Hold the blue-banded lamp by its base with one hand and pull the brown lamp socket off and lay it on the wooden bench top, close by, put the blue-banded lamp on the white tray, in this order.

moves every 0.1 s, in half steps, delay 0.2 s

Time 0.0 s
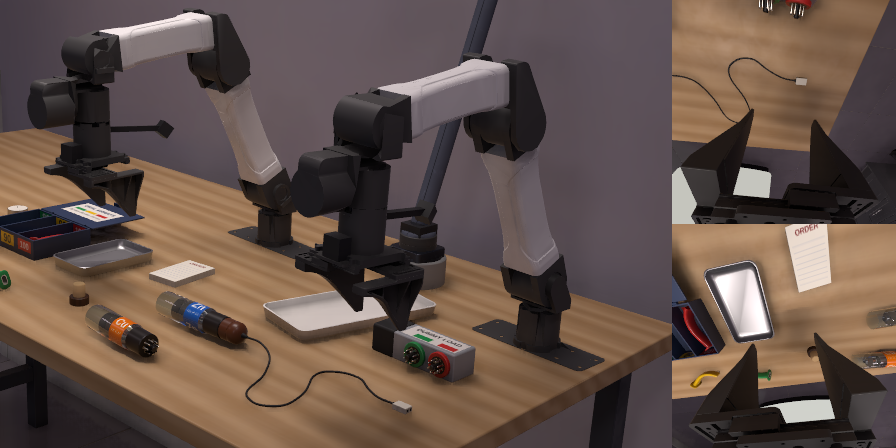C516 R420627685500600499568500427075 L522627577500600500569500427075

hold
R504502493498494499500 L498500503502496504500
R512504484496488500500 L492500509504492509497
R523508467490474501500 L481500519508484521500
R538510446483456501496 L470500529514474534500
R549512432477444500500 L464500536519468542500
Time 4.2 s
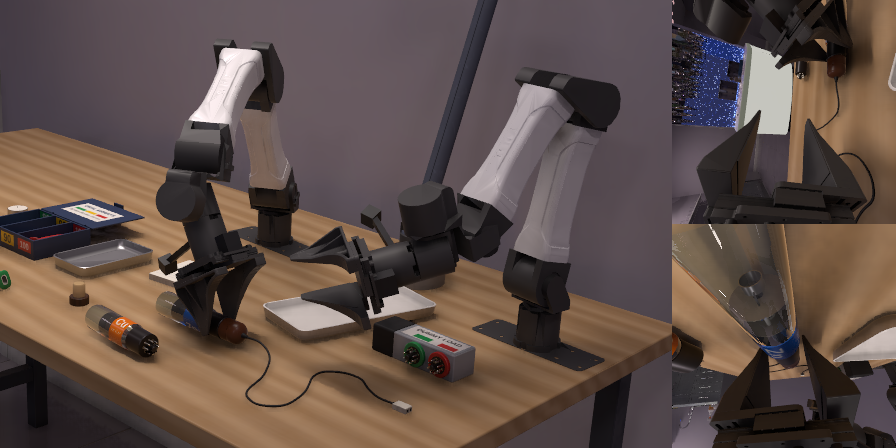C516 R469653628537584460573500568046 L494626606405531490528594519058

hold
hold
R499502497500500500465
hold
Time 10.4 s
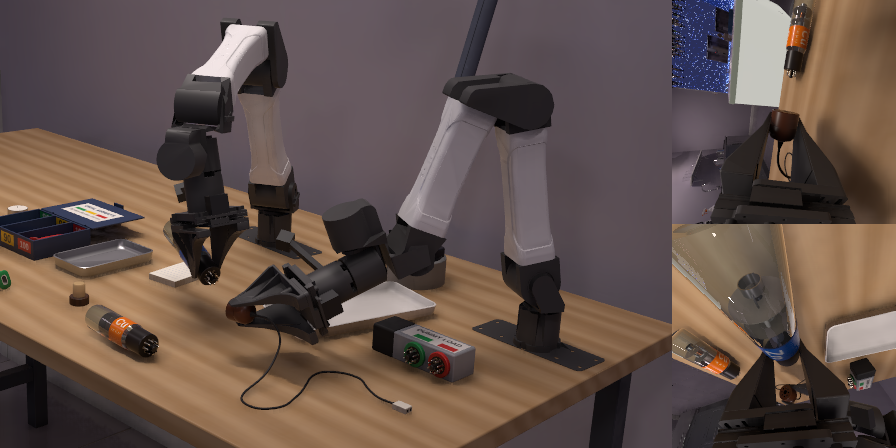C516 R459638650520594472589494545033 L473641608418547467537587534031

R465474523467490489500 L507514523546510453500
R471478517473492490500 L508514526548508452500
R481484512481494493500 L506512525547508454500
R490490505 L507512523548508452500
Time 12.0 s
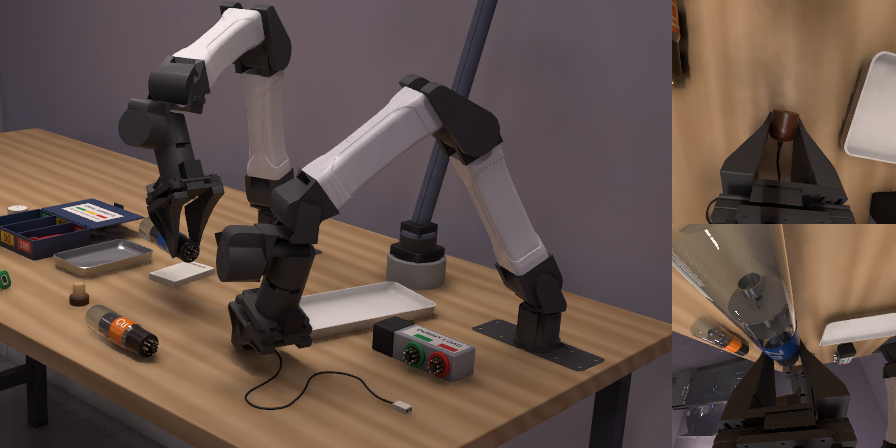C516 R452634655529585455586498551033 L477655619479593530582500558031

L500506500
L500510500
L501512498
L502514497498500499506
hold
L503512495497500498523
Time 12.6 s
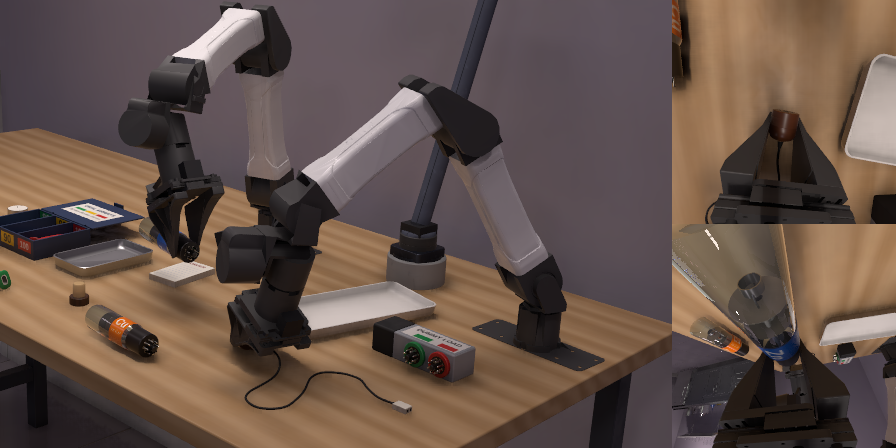C516 R452634655529585455586498551033 L476655620478592532582500558031

R505496496496496500500 L503510495
R512498496496492500500 L502504497
R533500499498480499500 L503502495
R558502501498466499500 L503496495
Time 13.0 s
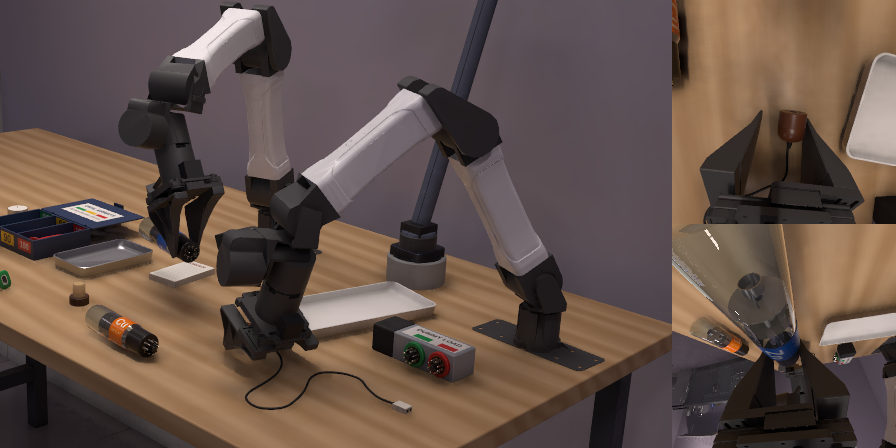C516 R453634655530584455585498553033 L477655620478592532582500558054

R586506506497450498500 L506482494
R602510506497440498500 L509464489
R612510508497436498500 L512446484
R614508509498434499500 L520436475
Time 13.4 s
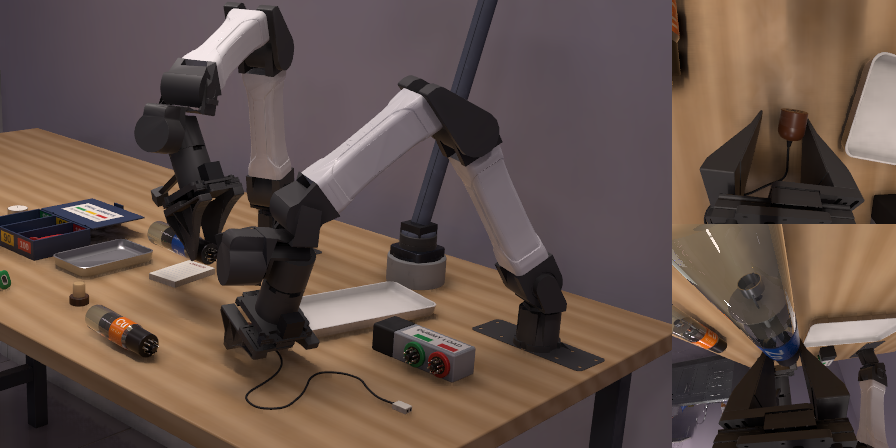C516 R464635655540584463571498571033 L477653619478592532582500558054

R615510512498434499500 L535432463
R615512512498432499500 L550434449
R612512513498434499500 L560434441
R612510513498434499500 L568436436
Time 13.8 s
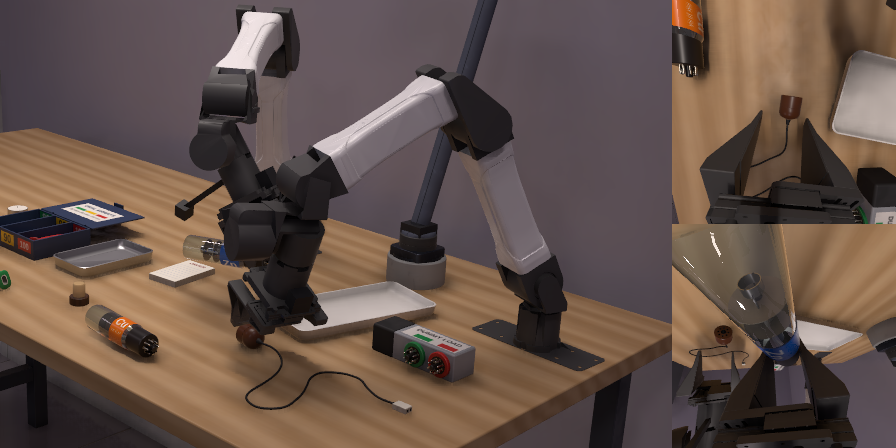C516 R485637656552583481535499594033 L481642614478593531582500558054

R613510516498434499500 L568438436
R613510516498434499500 L566442439
R606510514498436499500 L551454452
R600510513498440499500 L536468468
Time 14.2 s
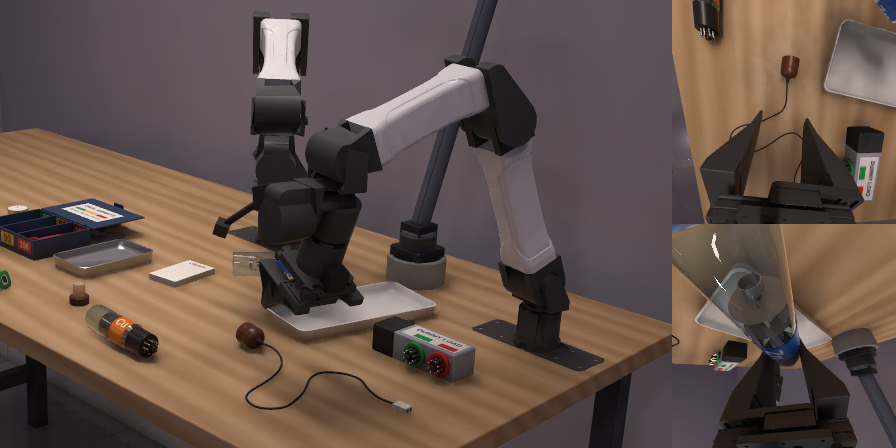C516 R506639658555583503493501600033 L493631601479593530582500558054

R578508511498452499500 L519480484
R554504508498466499500 L509490494
R528502503500482500500
R512502500500492500500
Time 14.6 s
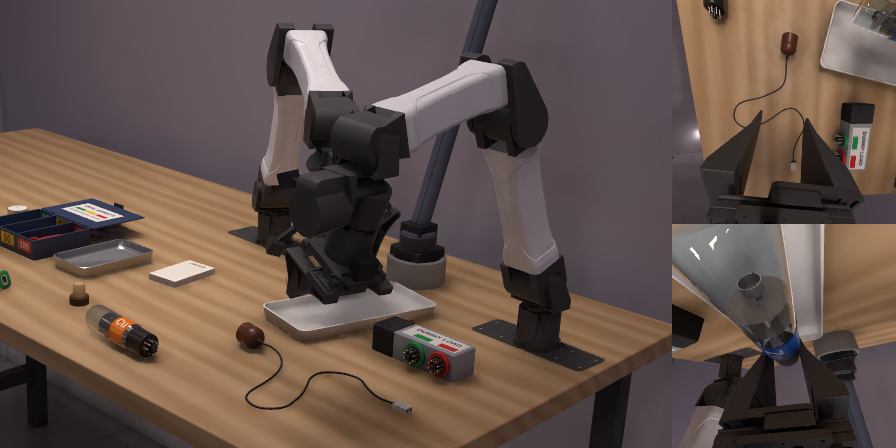C516 R524640660551583522457503590033 L499626595479593531582500558054

hold
R500500500
hold
R501508503
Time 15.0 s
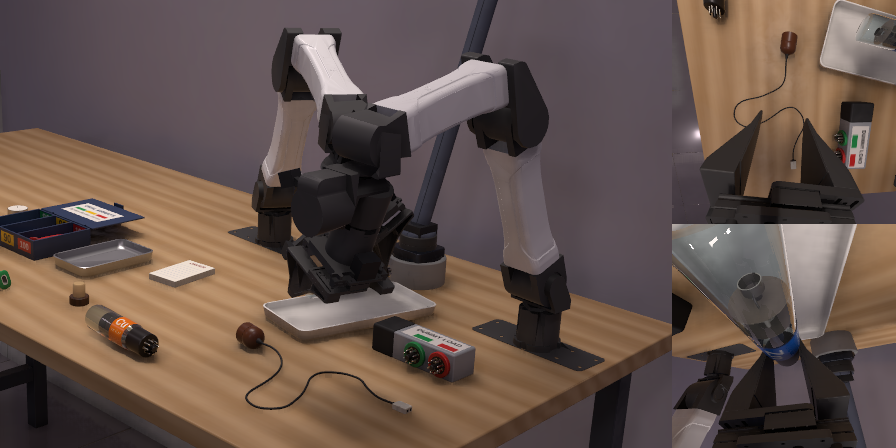C516 R526641660551583523455503589033 L499626595479593531582500558054

R505516503
R507530504
R507540504
R505544503
R503538502
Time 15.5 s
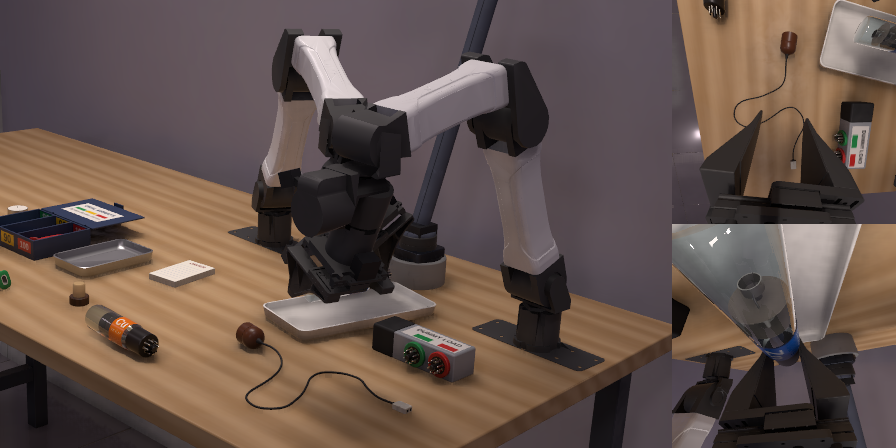C516 R527645660551583524454503589033 L499626595479593531582500558054

R502526501
R500516500
hold
R500506500
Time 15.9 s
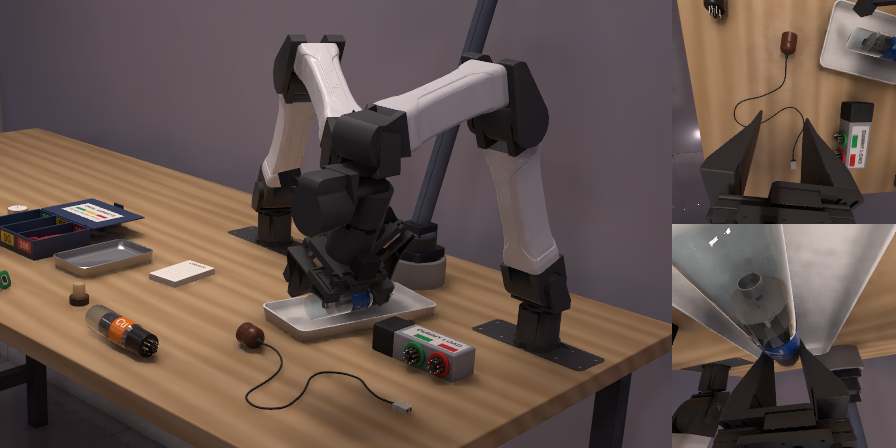C516 R527650661551583523454503589033 L499626595479593531582500558054

hold
hold
hold
R500504500502500501510
hold
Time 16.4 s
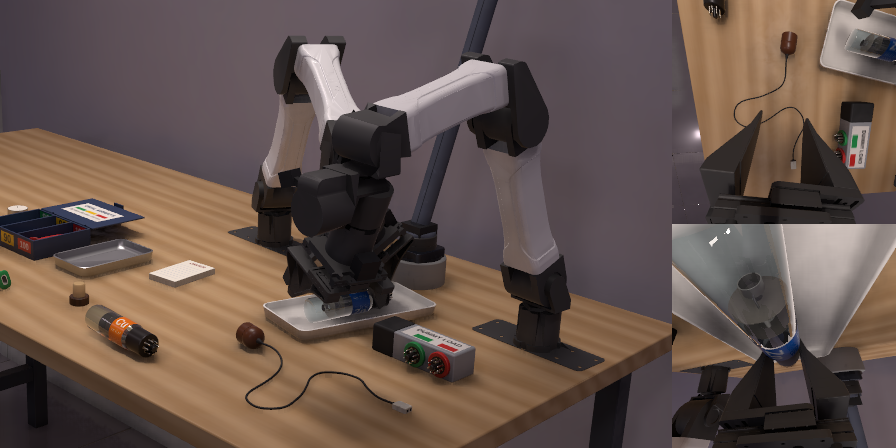C516 R527651661551583523454503589033 L499626595479593531582500558054

R500504500500500500511
hold
hold
R500496500
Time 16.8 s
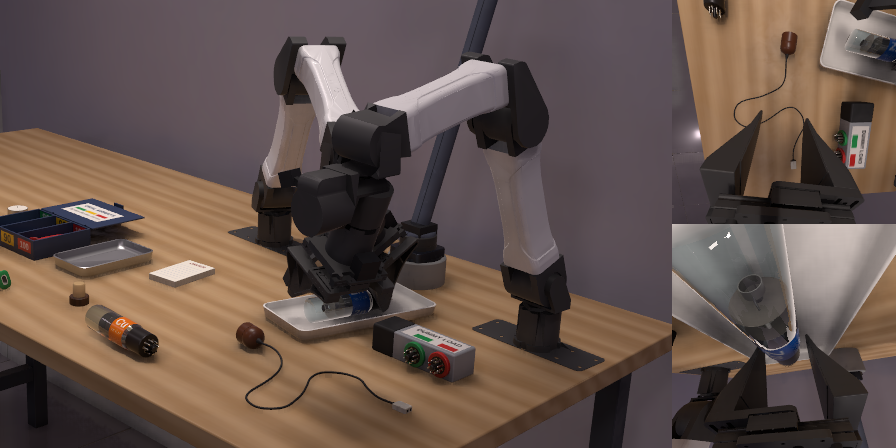C516 R527651661550583524454502589054 L499626595479593531582500558054

R500486500
R500468500
R497452501
R492436509
R485426517497500501500
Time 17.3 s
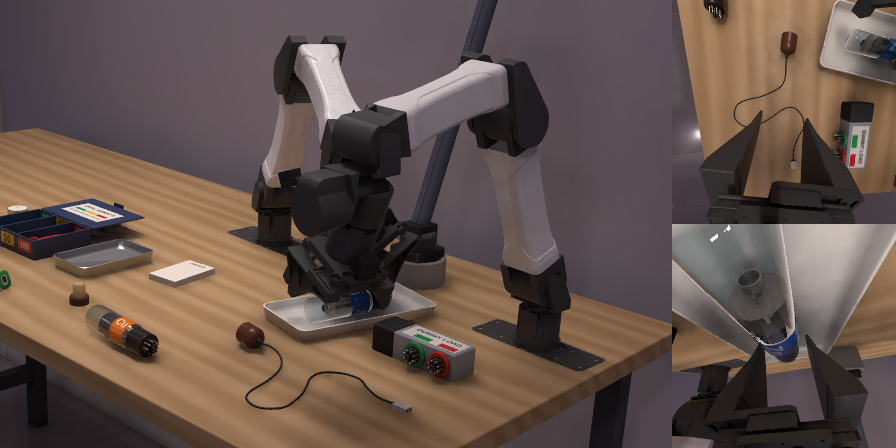C516 R527648661550583524454502589054 L499626595479593531582500558054

R477422526
R469426530496500500500
R470440529
R477458521
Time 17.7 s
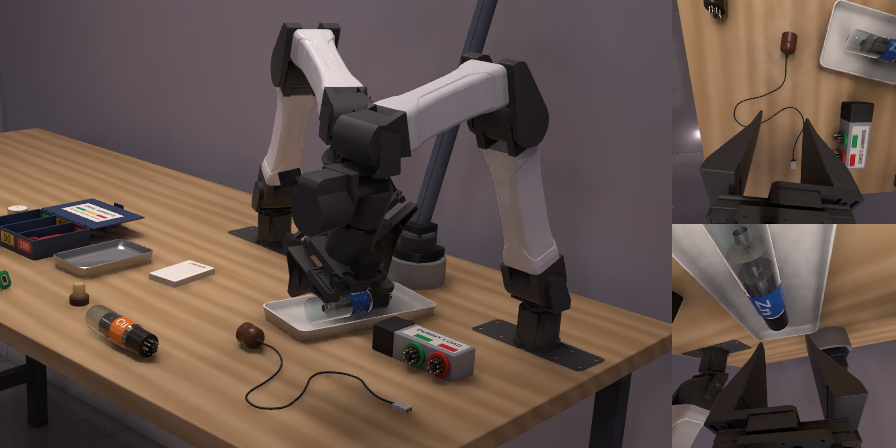C516 R524635664550583523454503589054 L499626595479593531582500558054

R487478513
hold
hold
hold
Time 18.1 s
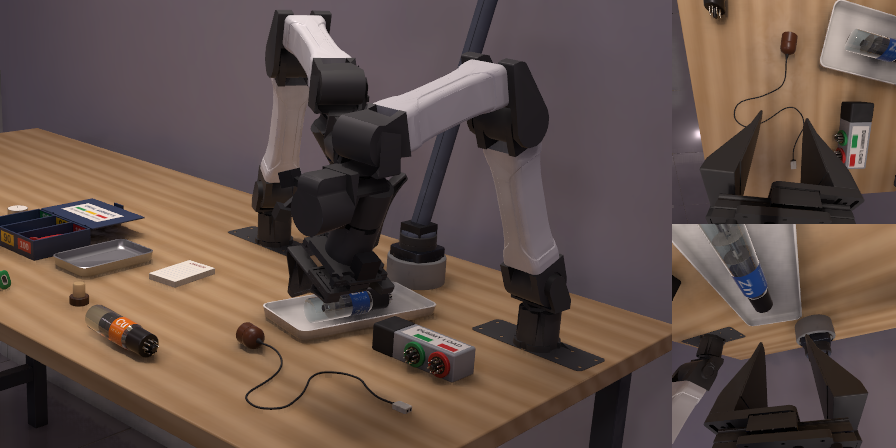C516 R521628668551583522454504589054 L499626595479593531582500558054

hold
hold
hold
hold
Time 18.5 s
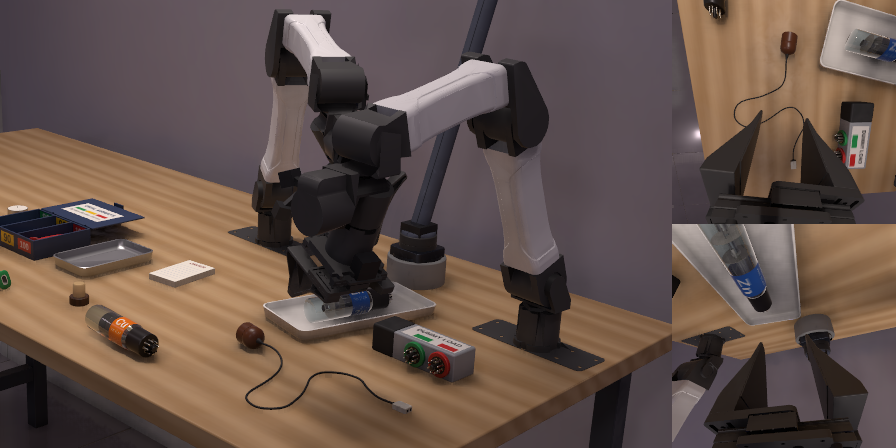C516 R521628668551583522455504589054 L499626595479593531582500558054

hold
hold
hold
hold
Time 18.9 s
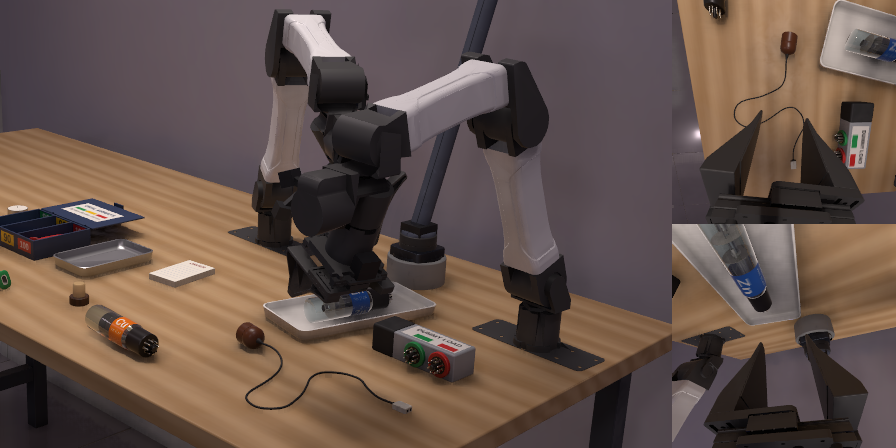C516 R521628668551583522455504589054 L499626595479593531582500558054

done
